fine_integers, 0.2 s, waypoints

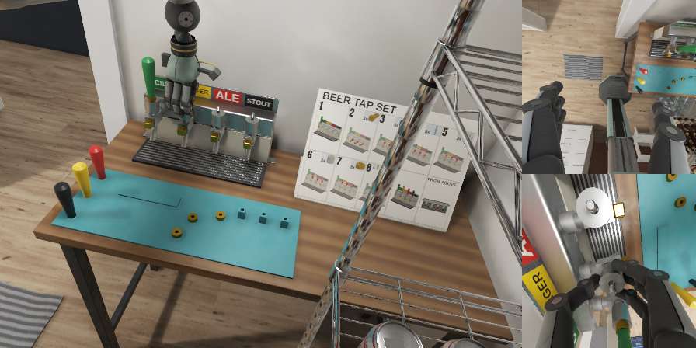R 652 -276 178, -1 -1 -100, -99 13 0, 28, tips 0 -20 144, 23 12 144, 0 26 147, -23 12 144. L 537 145 543, 0 0 -100, 0 -100 0, 126, tips 0 76 145, 23 -74 147, 0 -74 147, -23 -74 147. Base. Camera -111 -552 671, 75 5 -66, 17 -98 12
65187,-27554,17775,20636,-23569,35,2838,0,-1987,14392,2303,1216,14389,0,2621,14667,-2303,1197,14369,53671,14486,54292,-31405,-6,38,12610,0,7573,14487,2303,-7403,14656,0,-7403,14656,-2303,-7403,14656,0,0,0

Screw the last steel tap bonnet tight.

65074,-27718,17775,15045,-27462,-3,1392,0,-436,13793,2303,995,14302,0,876,14172,-2303,1180,14338,53661,14497,54296,-31405,-7,50,12610,0,7573,14487,2303,-7403,14656,0,-7403,14656,-2303,-7403,14656,5,2,1
